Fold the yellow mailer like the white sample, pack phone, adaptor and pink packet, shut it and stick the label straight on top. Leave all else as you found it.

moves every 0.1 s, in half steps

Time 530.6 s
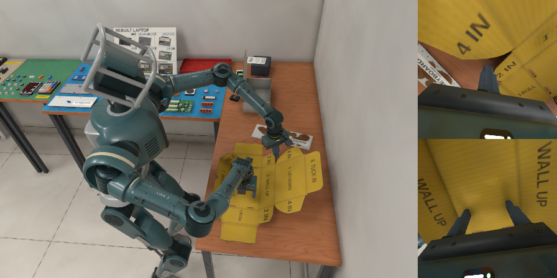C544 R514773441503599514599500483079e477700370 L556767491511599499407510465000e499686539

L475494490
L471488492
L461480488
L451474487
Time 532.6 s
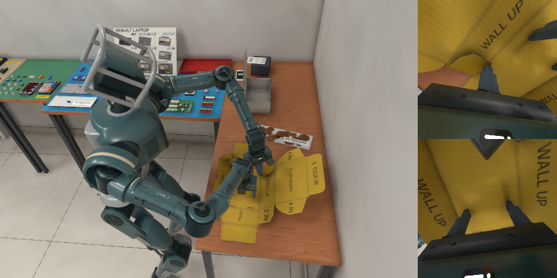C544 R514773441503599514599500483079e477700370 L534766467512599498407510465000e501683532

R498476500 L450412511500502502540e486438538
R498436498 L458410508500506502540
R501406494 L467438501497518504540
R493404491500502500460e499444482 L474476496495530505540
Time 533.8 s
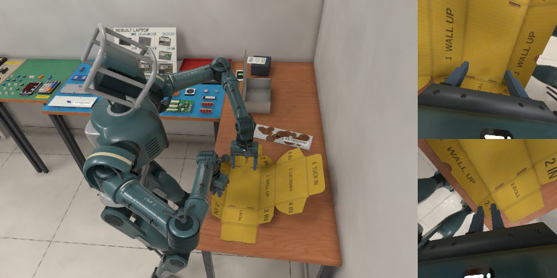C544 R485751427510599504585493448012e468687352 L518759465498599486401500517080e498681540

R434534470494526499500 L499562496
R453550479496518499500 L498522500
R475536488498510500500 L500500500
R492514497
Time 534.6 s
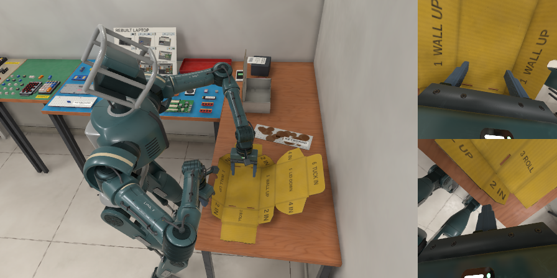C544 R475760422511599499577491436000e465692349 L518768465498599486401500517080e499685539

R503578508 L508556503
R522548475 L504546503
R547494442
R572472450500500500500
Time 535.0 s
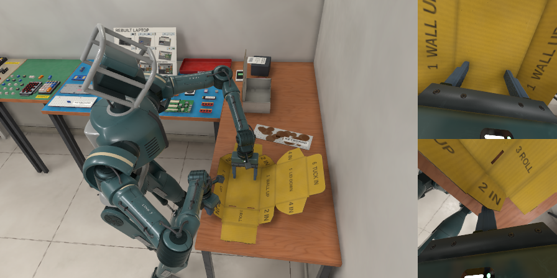C544 R481767416511599499577491436000e462694347 L519773465498599486401501516079e499688537

R585474482 L498516502500500502500
R583478512
R570484530
R553490542e540492544
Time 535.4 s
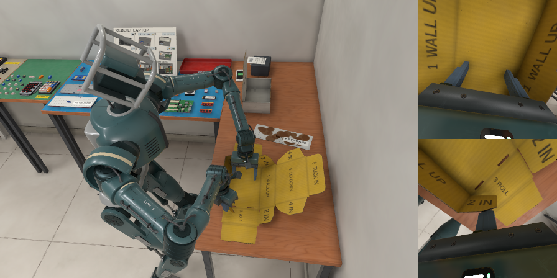C544 R497762419510599499577491437000e466691350 L519773465498599486401501516079e499688538

R536494548e538494546
R521500552500500500500
R509504552
R497508550
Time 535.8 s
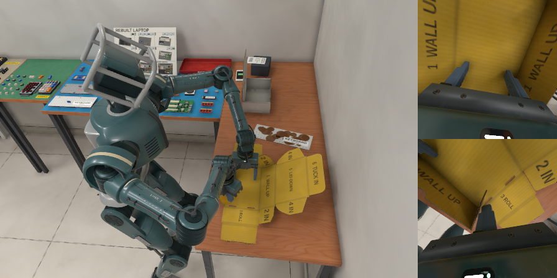C544 R501762429510599499577491437000e473691360 L519773465498599486401501516079e499688537

R489510545
R484514538
R486516530
R488518525
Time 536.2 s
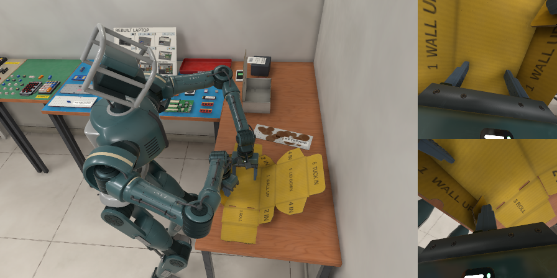C544 R497765437511599499577491437000e477694366 L519773465498599486401501516079e499688537

R491518519
R495512509
R502498502
R519462495
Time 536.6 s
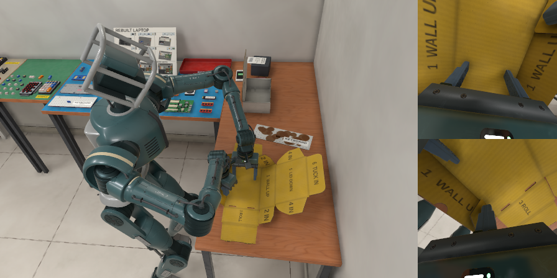C544 R497766439510599499577491437000e477695369 L519773465498599486401501516079e499688537

R534428489e500456488
R540414477e496448483
R541422468500500502500e491452477
R552452449
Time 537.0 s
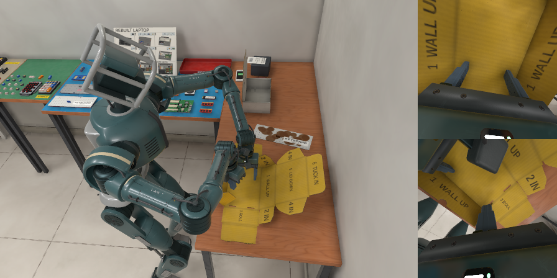C544 R505749433510599499577491437000e477686365 L519773465498599486401501516079e499688537

R564482433501500504500
R570500423
R570504423499500504500
R569506425499500504500
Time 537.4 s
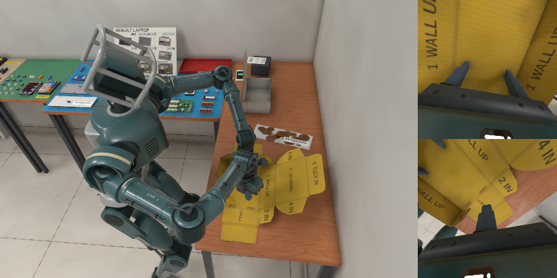C544 R520748417507600499577494437000e473685358 L519773465498599486401501516079e499688538

R571508427499500504500
R574518434500500502500e505504507
R572532448500500502500
R565556467
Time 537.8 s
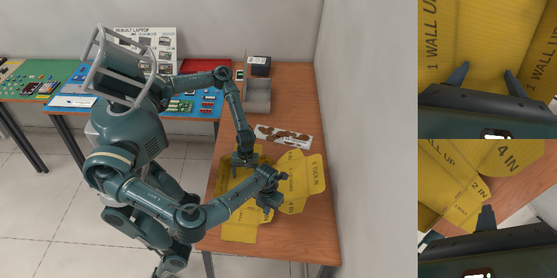C544 R535753404505600500577496436000e473687359 L519773465498599486401501516079e499688537

R557576484500500500500
R539582496
R522574503
R500546512
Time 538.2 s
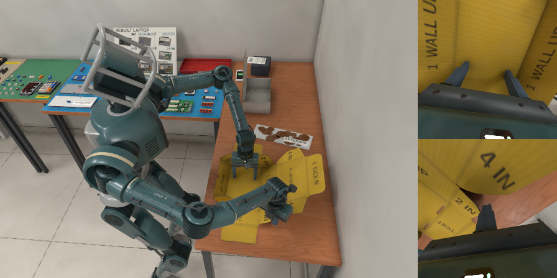C544 R542768403505600500577496436000e477696367 L519773465498599486401501516079e499688537

R488516516
R482494516
R480484515
R471474520e494478483
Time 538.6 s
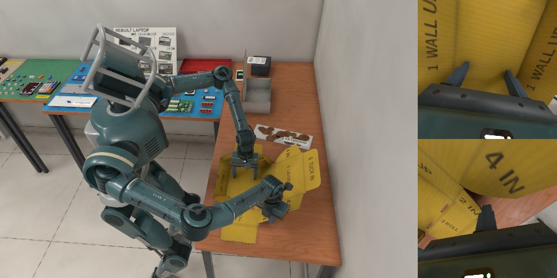C544 R538766405506600499577494436000e476695365 L519773465498599486401501516079e499688537

R462468525
R450474525
R440486526
R445496545
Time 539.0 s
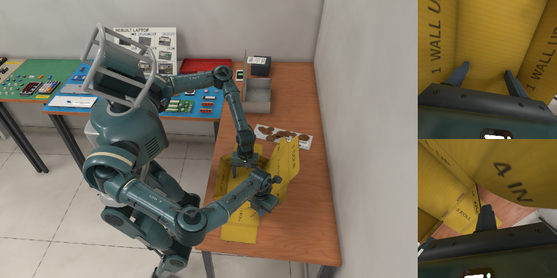C544 R528760410506600499577495436000e473691359 L519773465498599486401501516079e499688537

R462498565
R489500575
R509504566e527500548
R521512552e525500548
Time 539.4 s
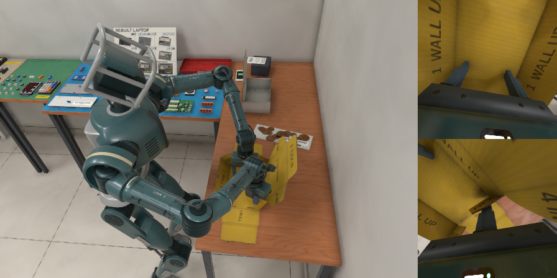C544 R526760424505600499577495436000e477692366 L519773465498599486401501516079e499688537

R526520544
R523526536
R518530529
R509532523
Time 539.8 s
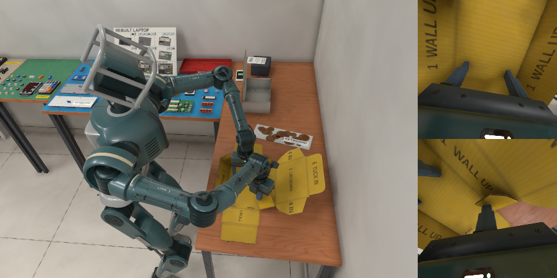C544 R530766431505600499577496436000e481694375 L519773465498599486401501516079e499688538

R501532520
R498520512
R497502506
R477470505
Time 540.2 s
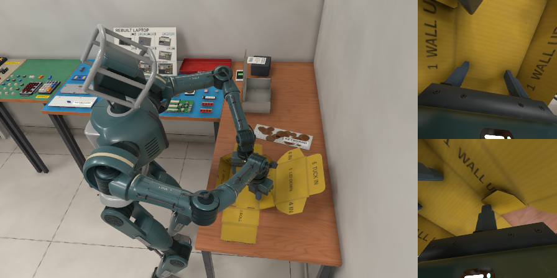C544 R529768433505600499577496436000e481697378 L519773465498599486401501516079e499688538

R457436506
R455416506
R463414503500496500540e494452475
R479436491500484502540e495460481
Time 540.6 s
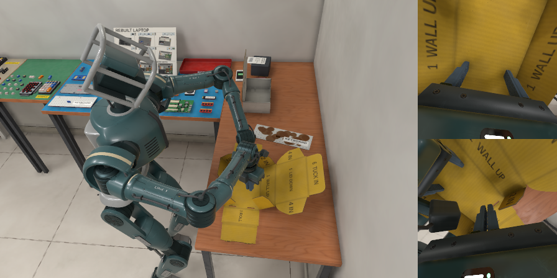C544 R520751434506600500579495439008e480688371 L519773465498599486401501516079e499688538

R491464480499474504540
R498486473499468506540
R504494472501464506540
R506500473499464504540
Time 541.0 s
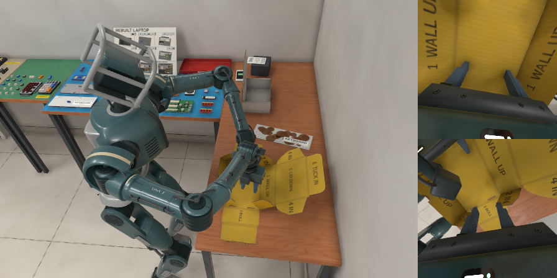C544 R519747429503600501591498459044e478685367 L519773465498599486401501516079e499688537

R504502472499466504540
R504502472499466504540
R506502473499468504540
R505502482500480502537
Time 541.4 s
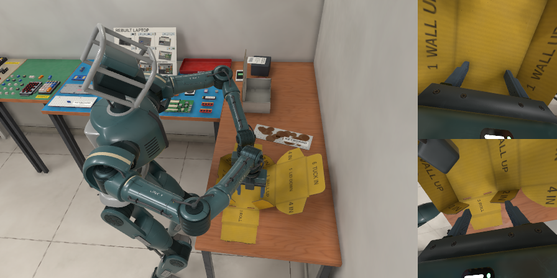C544 R520748423500600500598500482080e476686364 L519773465498599486401501516079e499688537

hold
R500500500500498500500
hold
hold
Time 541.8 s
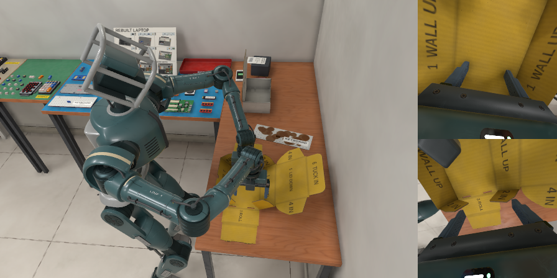C544 R520747423500600500599500484104e476686363 L519773465498599486401501516079e499688537

hold
hold
R504502501
R504504501
hold
R502502500
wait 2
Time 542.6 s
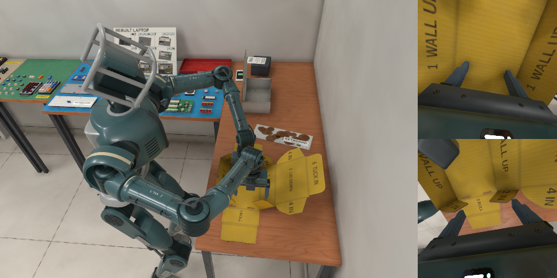C544 R520748423500600500599500484104e476686364 L519773465498599486401501516079e499688537

R503516496501500508500
R501528494504500517500
R501528496503500521500
R500516498503500519500
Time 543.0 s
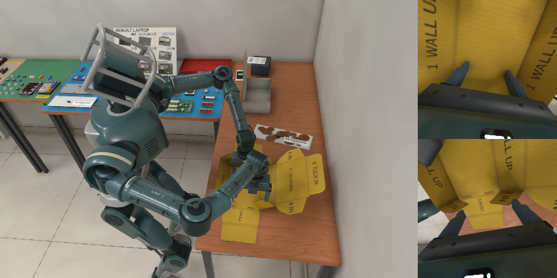C544 R520752422491600502598510484104e477689366 L519773465498599486401501516079e499688537

R488506502
R471506504500500502500e494494487
R461508504
R461510506499500504500
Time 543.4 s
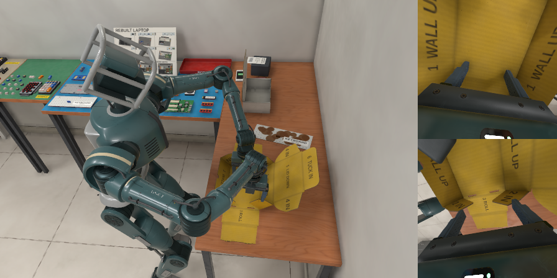C544 R516751423489599503598512484104e476688364 L519773465498599486401501516079e499689538

R461512504501500508500
R465514503
R478520501499500494500
R490524499497500481500 L498508502
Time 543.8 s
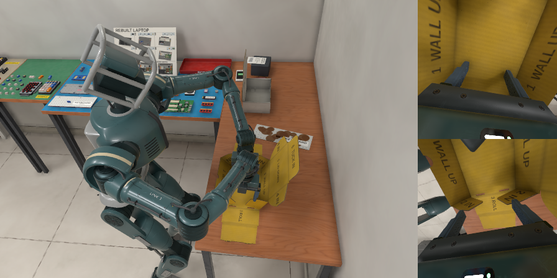C544 R509752424490599502598510484103e474688361 L519773465498599486401501516079e499689538

R498522498496500485500 L499470504
R502518498498500498485 L501424508
R500518498 L505392507498498500500e490440527
R500520498499500504472 L503394508500494500460e488438525
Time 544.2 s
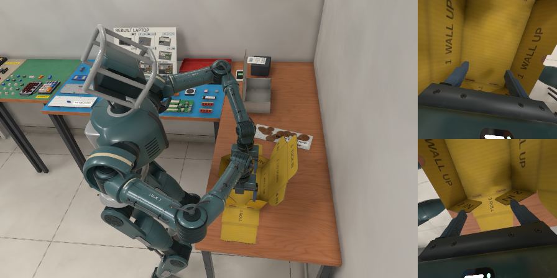C544 R510754424498600501599503484093e474689360 L519759466498599485401501516080e498681541

R502520498 L501426510498482498460
R502520498500500502476 L498462512495470495460
R502520498 L496488512491464495500
R502520498500500500480 L496496512491462495500
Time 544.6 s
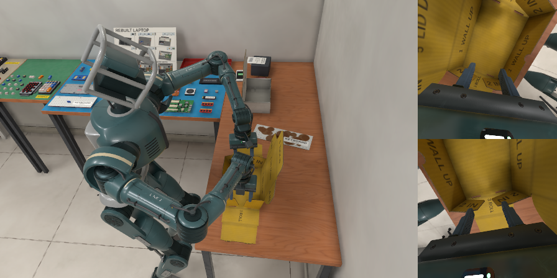C544 R510755424497600501599503484060e474689361 L519748469505598482400504497049e495675547

R503520496498500498500 L494502511492462497500
R503520496499500496483 L494502511493462495500
R502524498 L494500511493464495500
R500522498500500500486 L496500512491464495500
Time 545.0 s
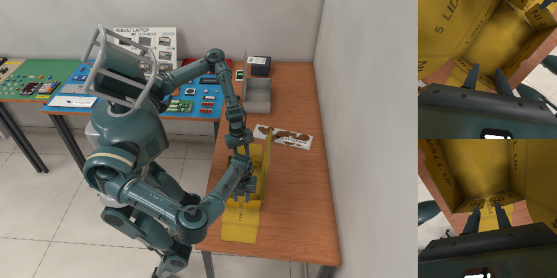C544 R511757424500600501599500484033e474690360 L517748471514597479405507469036e492675553

R500520498500500500500 L496500514491462495500
L496502514493462495500
L496500514493462495500e492498513
L496500514493464495500
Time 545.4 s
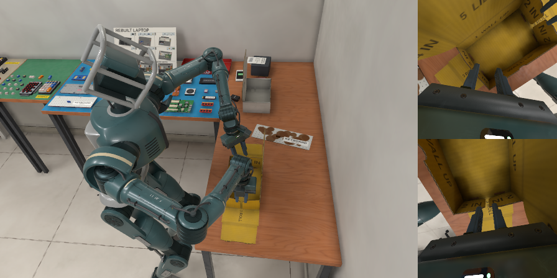C544 R511758424500600501599500484022e474690360 L516748474525594478418508443036e490676557

L496500514491464495500
L494502513492462497500
L496500514493462495500
L496500514493462495500
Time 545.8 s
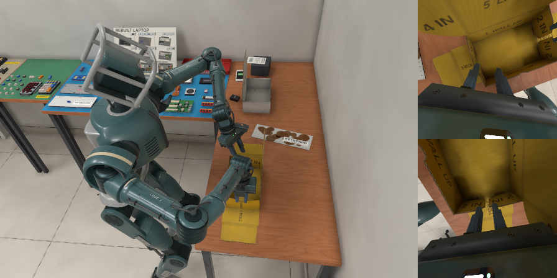C544 R511758424500600501599500484022e474690360 L515748477535592480437507423036e488677559

L496500516491462495500
L496500516491464495500
L496500516493464495500e500502498
L496500516493462495500
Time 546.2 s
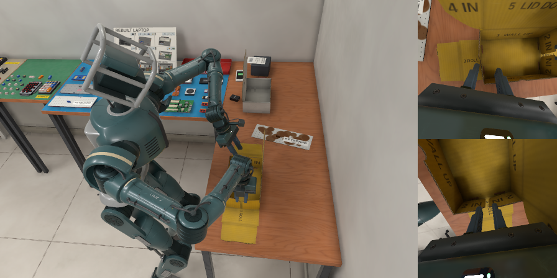C544 R511758424500600501599500484022e474690360 L514747480543589485461504408036e488679561

L496500514493462495500
L496500514493466495500
L497500510494478497500
hold
